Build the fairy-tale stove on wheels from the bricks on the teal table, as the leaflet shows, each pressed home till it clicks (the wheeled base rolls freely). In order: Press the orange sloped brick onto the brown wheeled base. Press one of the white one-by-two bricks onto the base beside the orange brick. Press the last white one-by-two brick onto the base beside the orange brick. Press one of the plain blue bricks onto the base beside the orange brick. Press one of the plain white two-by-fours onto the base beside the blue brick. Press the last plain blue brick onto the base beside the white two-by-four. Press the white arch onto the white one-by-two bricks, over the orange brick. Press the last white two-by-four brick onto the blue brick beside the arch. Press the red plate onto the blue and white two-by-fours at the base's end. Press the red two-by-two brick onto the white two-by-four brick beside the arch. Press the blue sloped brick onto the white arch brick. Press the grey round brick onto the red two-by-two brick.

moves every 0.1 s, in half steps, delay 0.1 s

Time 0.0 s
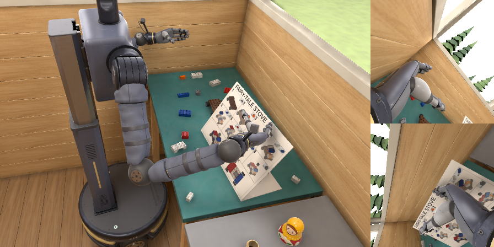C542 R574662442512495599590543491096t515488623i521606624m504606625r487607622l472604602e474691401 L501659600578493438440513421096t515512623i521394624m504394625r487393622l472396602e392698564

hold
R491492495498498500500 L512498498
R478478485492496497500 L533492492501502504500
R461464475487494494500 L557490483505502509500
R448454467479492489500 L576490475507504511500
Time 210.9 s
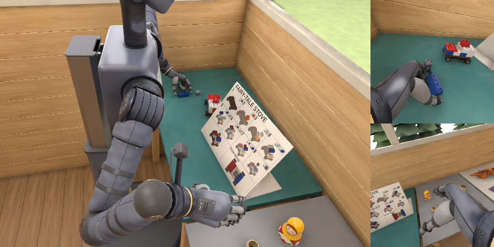C542 R529645350524571566594500465096t515488623i521606624m504606625r487607622l472604602e452677343 L509731575520571432404500471047t515495625i515410626m506456573r490460565l479461559e460624594

Lt500492500i500507500m500500499r500500499l500500499
Lt500498500i500502500m500500501r500500501l500500501
Lt500497500i500503500
hold
Lt500493500i501508500m500500499r500500499l500500499
Lt500487499i501514499m500500497r500500497l501500497
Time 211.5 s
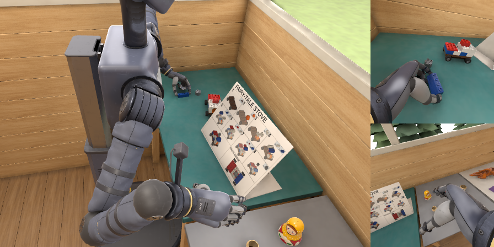C542 R529645350524571566594500465096t515488623i521606624m504606625r487607622l472604602e452677343 L509732575520571432404500471041t515491625i515414626m506456574r490460566l479461560e460624593

Lt500485499i501515499
L500498500t501484498i501516498m500500497r500500497l501499497
L500490500t501484498m500500497r500500497
L500478500m500500497l500500498
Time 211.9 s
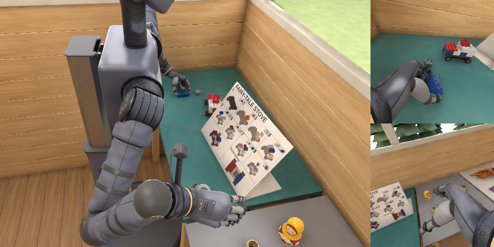C542 R529645350524571566594500465096t515488623i521606624m504606625r487607622l472604602e452677343 L509731575520571432404500471038t515490625i515416626m506456571r490460563l479461556e460624594

L500466500m500500497r500500497l500500498
L500456500
L500458500m500500497r500499497l500499498
L501466498
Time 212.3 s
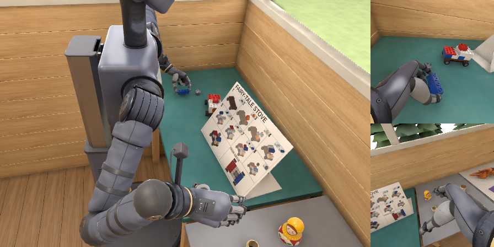C542 R529645350524571566594500465096t515488623i521606624m504606625r487607622l472604602e452677343 L509725575520571433404500471038t515490624i515417625m506456567r490460559l479460554e458617593

L501480498m500500497r500499498l500499498
hold
hold
Lm500499499r499499499l500499499
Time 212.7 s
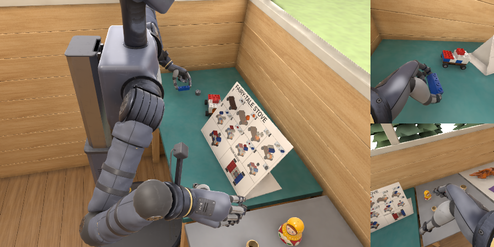C542 R529645350524571566594500465096t515488623i521606624m504606625r487607622l472604602e452677343 L509720574520571432404500471038t515490624i515417625m507456564r490459557l478459552e457613593

L502500501
L519494502500496500500
L539488505500488500500r500498499
L558486508502478501500
L567488509502470501500
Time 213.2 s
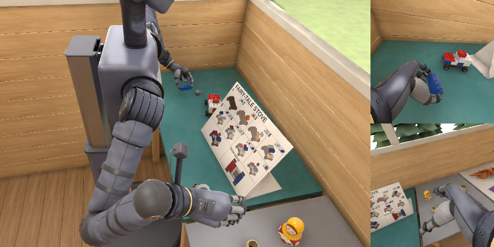C542 R529645350524571566594500465096t515488623i521606624m504606625r487607622l472604602e452677343 L513719575523571433405500468039t515490624i515417625m506455563r490458556l478458551e457612593

L565490508502466501500
L558494508500464500500
L549498506500464500500
L547502504502462501500
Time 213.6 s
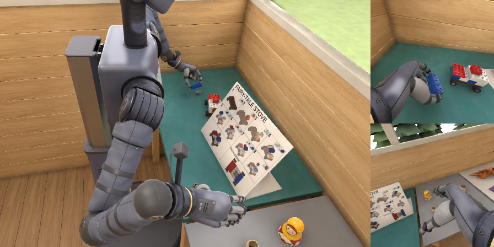C542 R529645350524571566594500465096t515488623i521606624m504606625r487607622l472604602e452677343 L527717577537571441416500446039t515490624i515417625m506455563r490457556l478458551e456613592

L547504504502462501500
L547506504500462503500
L551508507500464503500
L555512508502464501500
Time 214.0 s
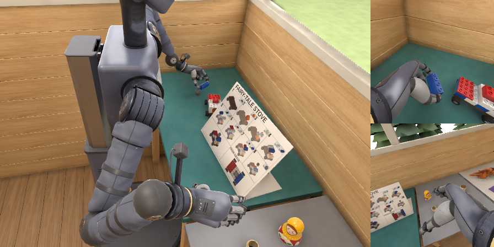C542 R529645350524571566594500465096t515488623i521606624m504606625r487607622l472604602e452677343 L539718579552572455436499423039t515490624i515417625m506455563r490457556l478458551e458618593

L559520509502466501500
L561526507499472502500
L552528508499480502500
L538530507502486501500t502484499
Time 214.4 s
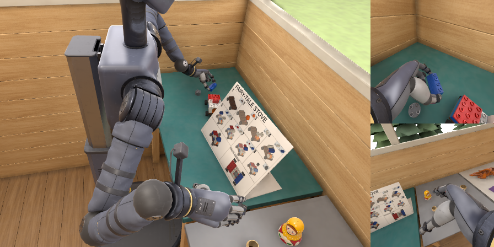C542 R529645350524571566594500465096t515488623i521606624m504606625r487607622l472604602e452677343 L550722580560572466452498412039t515490624i515417625m506455563r490457556l478458551e463627594

L520534503
L507534501
L500528500
L499520502
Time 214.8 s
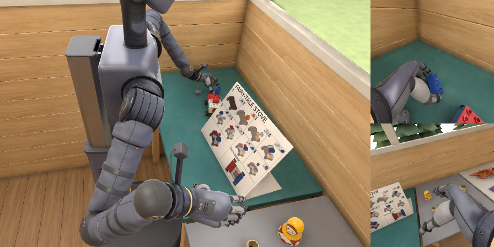C542 R529645350524571566594500465096t515488623i521606624m504606625r487607622l472604602e452677343 L556729581561573470458498409039t516490625i515417625m506455563r490457556l478458551e468636593

L499512502
L500506500
L500502500
hold
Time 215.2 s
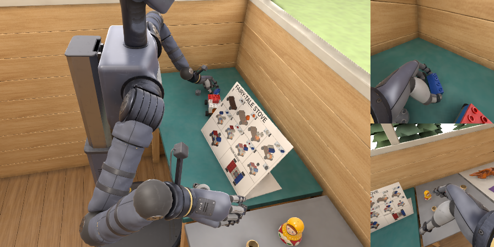C542 R529645350524571566594500465096t515488623i521606624m504606625r487607622l472604602e452677343 L556732582561573470458498409039t516490625i515417625m506455563r490457556l478458551e468637593

hold
Lt500492500i500508500
Lt500499500i500500501
Lt500501500i500498500
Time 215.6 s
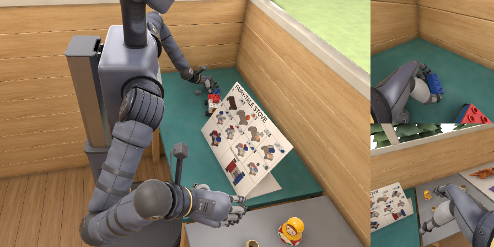C542 R529645350524571566594500465096t515488623i521606624m504606625r487607622l472604602e452677343 L556732582561573470458499409039t516490625i515417625m506455563r490457556l478458551e468637593

Lt500503500i500498500
Lt500504500i500497500
Lt500505500i500495500m500501503r500501502l500501501
Lm500500506r500504504l501503503
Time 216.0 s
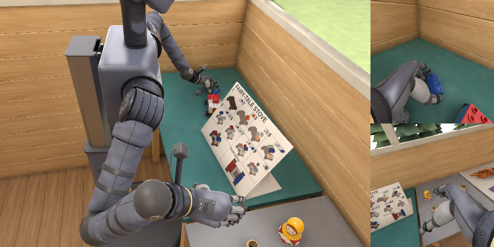C542 R529645350524571566594500465096t515488623i521606624m504606625r487607622l472604602e452677343 L556732582561573470458499409045t516494625i515413626m506455563r490457556l478458551e468637593

Lt499502500m500500506r500501505l500501504
L500494500m500500506r500501503l500501503
L500486500m500501505r500500506l501501505
L493470502t500502500i500498500m500501504
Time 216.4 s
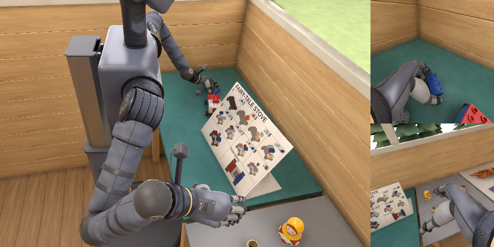C542 R529645350524571566594500465096t515488623i521606624m504606625r487607622l472604602e452677343 L556731582561573470458499409049t515497625i515409626m506456571r490459561l478460555e468636593

L484452508m500500503r500501504l501500504
L476446511r500500502l500500502
L469454514
L474470510
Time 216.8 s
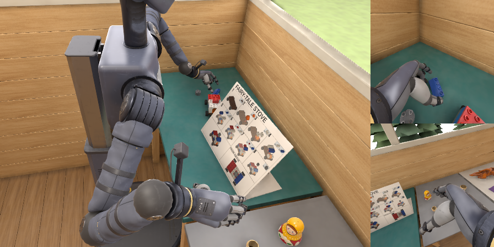C542 R529645350524571566594500465096t515488623i521606624m504606625r487607622l472604602e452677343 L553723583561573470458499409051t515498625i515408626m506456574r490460565l479461559e464629594

L488486506
hold
hold
hold
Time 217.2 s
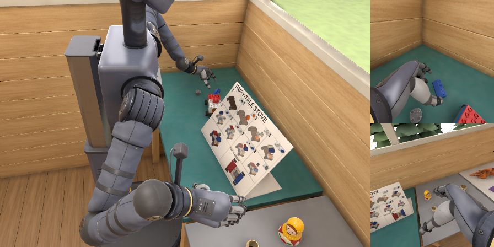C542 R529645350524571566594500465096t515488623i521606624m504606625r487607622l472604602e452677343 L550719584561573470458499409051t515498625i515408626m506456574r490460566l478461560e461624594

Lt500501500m500500501
Lt500504500i502496500m499499511
Lt500508500i505491500m498486535
Lt500511499i506491500m499464547
Lt500510498i507491498m501443537
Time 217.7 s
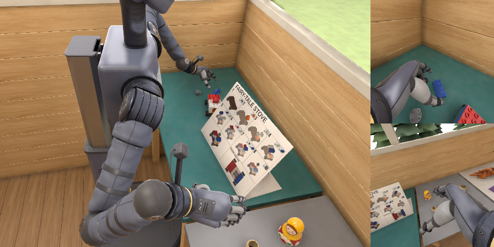C542 R529645350524571566594500465096t515488623i521606624m504606625r487607622l472604602e452677343 L550719584561573470458499409059t515503625i517403626m505455589r490460566l478461560e461624594

Lm502456516
Lm501473501
Lm500488499
Lm500493500
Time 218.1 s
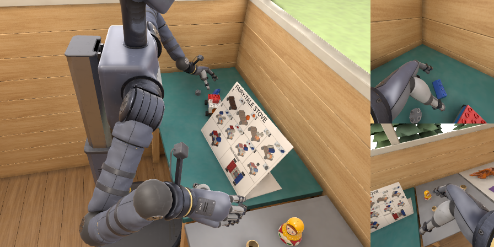C542 R529645350524571566594500465096t515488623i521606624m504606625r487607622l472604602e452677343 L550719584561573470458499409096t515512623i523398625m506401625r490460566l478461560e461624594

hold
hold
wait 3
L495480493500508500500t500495501i500499500m500502500
L490458487500516503500t500490502i500508500m500510500
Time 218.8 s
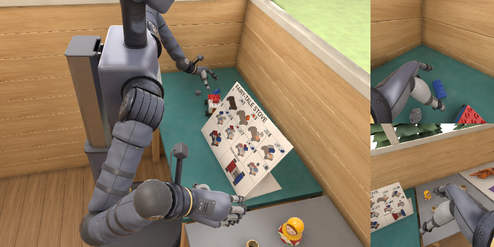C542 R529645350524571566594500465096t515488623i521606624m504606625r487607622l472604602e452677343 L550719584561573470458499409096t515512623i524398626m506394625r490460566l478461560e461624594

L486436482502524504500t500490501m500512500e459448493
L486426476503532505500t500493501i500503500m500505500e455438490
L484424475503536505500t500499500e456438485
L486428476503538505500t500494501i500502500m500503500r500500499l500500499e462440483
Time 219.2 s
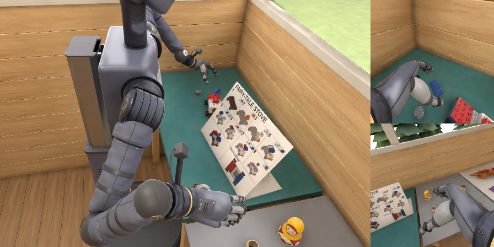C542 R529645350524571566594500465096t515488623i521606624m504606625r487607622l472604602e452677342 L547707580554575462443499418082t515502624i523405626m506404625r490460566l478461560e454614592

L492434478505538504500t500499500i500502500m500503500r500500501l501500500e470448484
L492440478505538504500t500496500i500499500m500502500r500500499
L492446481505538504500t500490500i500502500m500504500r500500498l500499498
L492448484505538504500t500499500i500500499m500501500r499500500l500499500
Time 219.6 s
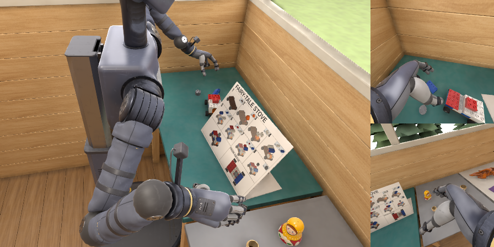C542 R529645350524571566594500465096t515488623i521606624m504606625r487607622l472604602e452677342 L544693575539578451423499437079t515499625i524405626m506405625r490460566l479461559e447602589

L493452487506538502500t500504500m500499500r500500501l500500501
L494456485506538502500i500499500m500498500
L497458485506538502500
L498460483506538502500
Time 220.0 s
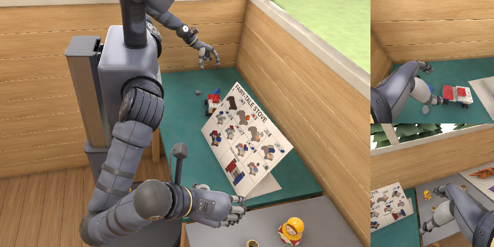C542 R529645350524571566594500466096t515488623i521606624m504606625r487607622l472604602e452677342 L542682571523581446408499460079t515499625i524405625m506406625r490460566l479461560e440604587

L498460483506538502500
L497462485506538502500
L497462485507538501500
L497464485507538501500
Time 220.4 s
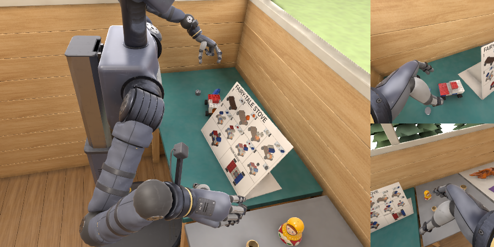C542 R529645350524571566594500465096t515488623i521606624m504606625r487607622l472604602e452677342 L540674568506584447401499487080t515500625i523406626m506406625r490460566l479461560e439607587

L497466485507538501500
L498466486506538499500
L500466484506538499500
L500466484507538498500
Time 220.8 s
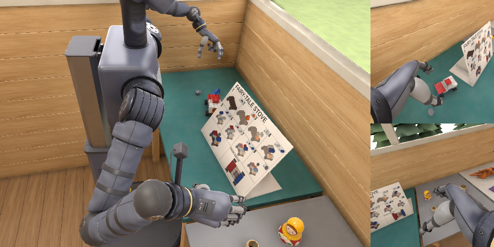C542 R529645350524571566594500465096t515488623i521606624m504606625r487607622l472604602e452677342 L539667565492587451401499515080t515500625i523406626m506406625r490460566l479461560e442610589

L501468483507538498500
L505472484505536497500
L512492489505538497500
L517512495505536497500
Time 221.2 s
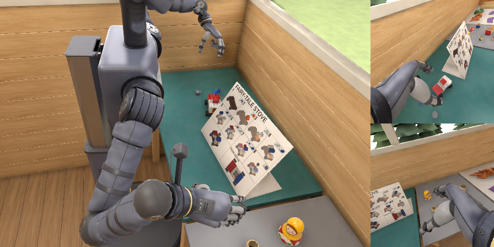C542 R529645350524571566594500465096t515488623i521606624m504606625r487607622l472604602e452677342 L539660562481590460409500542080t515500625i523406626m506406625r490460566l479461560e448613591

L513516500503522500500
hold
hold
hold
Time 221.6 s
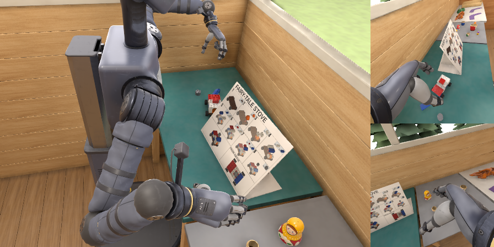C542 R529645350524571566594500465096t515488623i521606624m504606625r487607622l472604602e452677342 L541662562475591466418499557080t515500625i523406626m506406625r490460566l479461560e456617593

hold
L508514503502516497500
L513528506504532495500
L515534507505538497500
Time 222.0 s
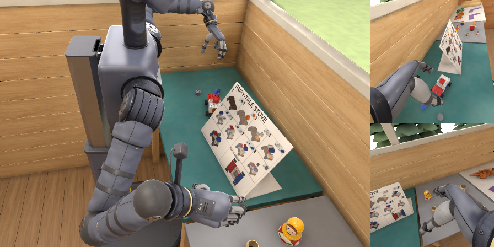C542 R529645349524571566594500466096t515488623i521606624m504606625r487607622l472604602e452677342 L541663562475591467420500560080t515500625i523406626m506406625r490460566l479461560e457618593

L514534508507538495500
L511534509505538494500
L511534509505538494500
L511536509504538495500
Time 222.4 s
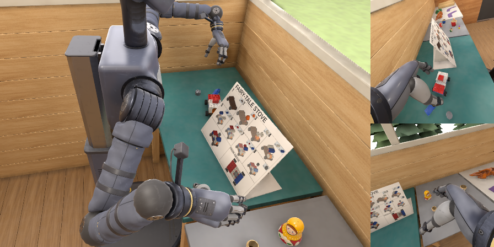C542 R529645350524571566594500465096t515488623i521606624m504606625r487607622l472604602e452677342 L544671564471593479443500582080t515500625i523406626m506406625r490460566l479461560e470626594

L513538510504538495500
L513538510502536494500
L511540512503536492500
L511542512503538492500
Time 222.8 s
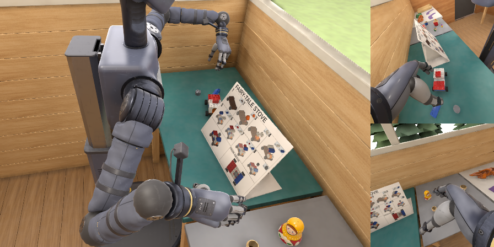C542 R529645350524571566594500465096t515488623i521606624m504606625r487607622l472604602e452677342 L547678567470595488464500593080t515500625i523406626m506406625r490460566l479461560e477630593

L511544512502538494500
L513546513501538493500
L515550517501538493500
L514554518501538493500
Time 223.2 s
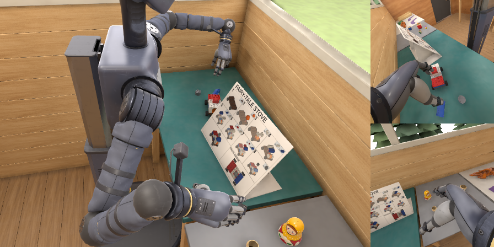C542 R529645350524571566594500465096t515488623i521606624m504606625r487607622l472604602e452677342 L549688570474596497491500600080t515500625i523406626m506406625r490460566l479461560e486635591

L515560520501538493500
L517568521501538493500
L520574523499536494500
L519572525499534494500
